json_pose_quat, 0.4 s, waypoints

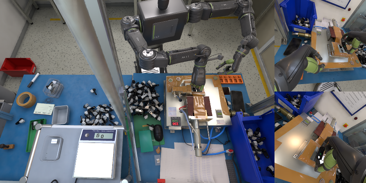R 476 105 152, -3 1 -100, 97 -24 -4, 34, tips 15 13 111, 16 79 110, 6 45 64, -10 41 57, -22 41 52. L 418 280 160, -18 -74 -65, -98 4 22, 6, tips 15 -32 125, 16 -62 126, 6 -43 74, -10 -40 66, -21 -39 59. Base. Camera 813 -326 1014, -41 7 -91, 24 97 -3
{"right": {"position": [0.476, 0.105, 0.152], "rotation": [0.016, -0.788, -0.615, 0.009], "gripper": 0.034, "thumb": [0.015, 0.013, 0.111], "index": [0.016, 0.079, 0.110], "middle": [0.006, 0.045, 0.064], "ring": [-0.010, 0.041, 0.057], "little": [-0.022, 0.041, 0.052]}, "left": {"position": [0.418, 0.280, 0.160], "rotation": [0.365, 0.658, -0.624, 0.211], "gripper": 0.006, "thumb": [0.015, -0.032, 0.125], "index": [0.016, -0.062, 0.126], "middle": [0.006, -0.043, 0.074], "ring": [-0.010, -0.040, 0.066], "little": [-0.021, -0.039, 0.059]}, "base": [0.000, 0.000, 0.000]}

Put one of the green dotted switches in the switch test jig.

{"right": {"gripper": 0.019, "thumb": [0.015, 0.018, 0.111], "index": [0.016, 0.075, 0.110], "ring": [-0.010, 0.042, 0.057], "little": [-0.021, 0.041, 0.053]}, "left": {"position": [0.417, 0.291, 0.152], "rotation": [0.347, 0.633, -0.654, 0.227], "thumb": [0.014, -0.031, 0.125], "index": [0.015, -0.062, 0.126], "ring": [-0.010, -0.040, 0.065]}}
